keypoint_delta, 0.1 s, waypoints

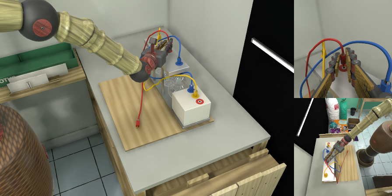R 53 665 1066, 41 15 90, 91 0 -42, 15. Camera 1773, -4 68 73, 100 6 0

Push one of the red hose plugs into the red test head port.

R501509502513500493486500505
